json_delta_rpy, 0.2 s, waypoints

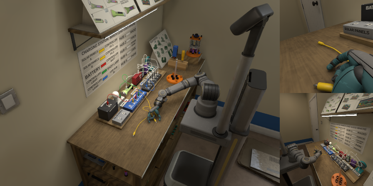R 363 142 10, -53 63 -57, 77 64 0, 42, tips 10 3 100, 13 79 102, 5 37 63. Base. Camera 10 1081 1002, 36 -72 -60, -89 -45 0

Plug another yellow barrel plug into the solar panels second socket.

{"arm": {"position": {"x": -4.3, "y": -2.1, "z": -0.3}, "rotation": {"roll": 0.0, "pitch": 0.0, "yaw": 3.0}, "grip": 0.54, "thumb": {"thumb_x": -2.0, "thumb_y": -2.0, "thumb_z": 0.0}, "index": {"index_x": -0.1, "index_y": 0.2, "index_z": 0.0}, "middle": {"middle_x": 0.0, "middle_y": 0.0, "middle_z": -0.1}}, "base": {"forward": 0.0, "left": -0.1, "turn_left": 0.0}}
